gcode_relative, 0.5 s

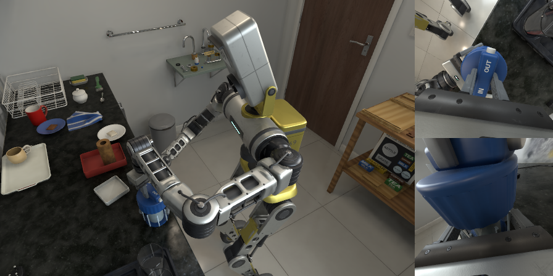R 449 52 54, 33 91 -26, 94 -34 0, 91. L 447 45 161, 0 0 -100, 85 53 0, 31. Base. Camera 418 653 872, -23 -74 -64, -95 30 -1

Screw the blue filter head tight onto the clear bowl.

T1 G91 G1 X0.0 Y0.0 Z0.0 A0.0 B0.0 C0.0 S81.2
T2 G91 G1 X-0.1 Y0.1 Z-0.7 A0.1 B0.1 C0.2 S64.4
